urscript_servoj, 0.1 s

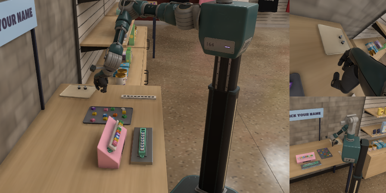R joints 66 98 -110 113 44 -76 144, 245 -545 50, 1 -1 -100, -31 -95 0, 10, tips 18 29 106, 18 65 108, 6 43 74, -10 40 66, -21 39 60. Torso joints 775. Base. Camera 1329 456 678, -76 -51 -41, -56 83 2
servoj([1.1565, 1.7084, -1.9205, 1.9806, 0.7607, -1.3351, 2.5086])
rq_move(228)
set_thumb([0.018, 0.029, 0.106])
set_index([0.018, 0.065, 0.108])
set_middle([0.006, 0.043, 0.074])
set_ring([-0.010, 0.040, 0.066])
set_little([-0.021, 0.039, 0.060])
set_torso([0.775])
set_base([0.000, 0.000, 0.0000])

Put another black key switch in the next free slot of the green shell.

servoj([1.1449, 1.7250, -1.9036, 1.7852, 0.8757, -1.2497, 2.4379])
set_index([0.017, 0.065, 0.107])
set_base([0.000, 0.000, 0.0004])
